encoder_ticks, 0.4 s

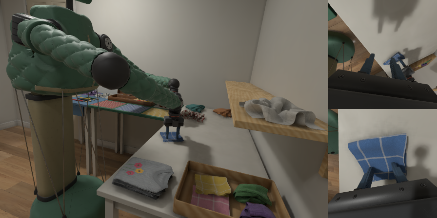R joints 77 17 -107 94 -104 71 -40, 700 94 795, 0 0 -100, 86 52 0, 51. L joints 14 65 -28 119 -99 64 89, 625 349 890, 19 -50 -85, 78 -45 44, 44. Torso joints 755. Base. Camera 931 -849 1213, -29 92 -25, 94 32 8
2929,2242,836,3116,860,2853,1592,51,2209,2793,1729,3399,924,2774,3061,44,755,0,0,2048

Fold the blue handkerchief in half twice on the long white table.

2917,2255,842,3147,837,2860,1749,51,2209,2793,1729,3399,924,2775,3061,44,755,0,0,2048
